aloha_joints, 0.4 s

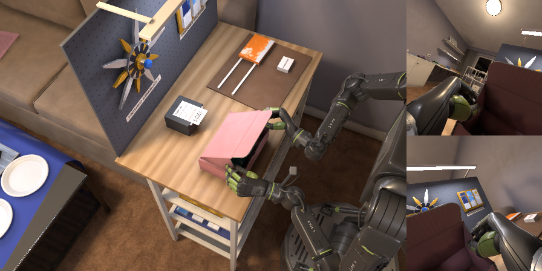R joints 41 24 -91 106 -55 -98 155, 493 -54 127, 92 32 -20, 38 -79 48, 1, tips 16 38 124, 21 58 127, 4 50 125, -12 50 121, -28 49 109. L joints -4 22 -34 111 -81 -50 152, 490 164 111, 93 -33 -18, -38 -79 -48, 2, tips 17 -41 124, 21 -62 128, 4 -53 125, -13 -51 121, -28 -50 110. Torso joints 422. Base. Camera 212 681 1222, 32 -44 -84, -86 -51 -6
[-0.071, 0.392, -0.590, 1.932, -1.418, -0.877, 2.652, 0.02, 0.017, -0.041, 0.124, 0.021, -0.062, 0.128, 0.004, -0.053, 0.125, -0.013, -0.051, 0.121, -0.028, -0.050, 0.110, 0.711, 0.415, -1.581, 1.842, -0.967, -1.719, 2.710, 0.01, 0.016, 0.038, 0.124, 0.021, 0.058, 0.127, 0.004, 0.050, 0.125, -0.012, 0.050, 0.121, -0.028, 0.049, 0.109, 0.422, 0.000, 0.000, 0.000]

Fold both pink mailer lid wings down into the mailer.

[-0.072, 0.404, -0.588, 1.937, -1.411, -0.866, 2.649, 0.00, 0.015, -0.042, 0.124, 0.021, -0.058, 0.127, 0.004, -0.052, 0.125, -0.013, -0.051, 0.121, -0.028, -0.051, 0.110, 0.701, 0.416, -1.572, 1.837, -0.980, -1.705, 2.707, 0.00, 0.013, 0.043, 0.123, 0.021, 0.047, 0.124, 0.004, 0.050, 0.124, -0.012, 0.050, 0.121, -0.027, 0.049, 0.109, 0.422, 0.000, 0.000, 0.000]
